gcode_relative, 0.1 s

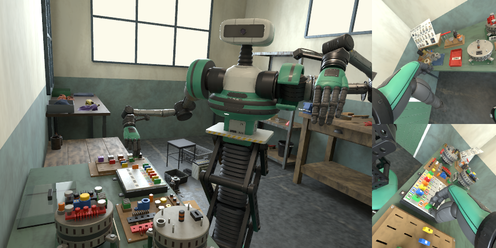R 212 -449 106, 5 6 -100, 58 81 8, 2, tips 16 39 123, 24 56 125, 6 56 125, -10 41 57, -22 41 52. L 379 330 439, 0 0 -100, -100 0 0, 96, tips 15 12 123, 21 -106 124, 4 -106 125, -13 -107 122, -28 -104 102. Base. Camera 1162 345 554, -86 -46 -22, -49 87 6

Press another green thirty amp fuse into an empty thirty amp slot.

T1 G91 G1 X10.1 Y11.0 Z-2.9 A0.0 B0.0 C0.0 S0.0
